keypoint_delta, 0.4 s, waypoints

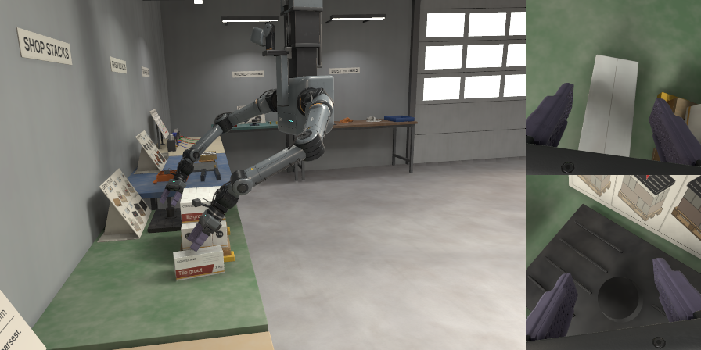R -515 580 2007, -41 75 -52, -79 0 62, 80. L -277 560 1390, -63 76 -19, -29 0 96, 80. Base. Camera 688, -1 22 98, 100 4 0

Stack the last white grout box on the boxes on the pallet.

R500500500 L500554501 B500500500
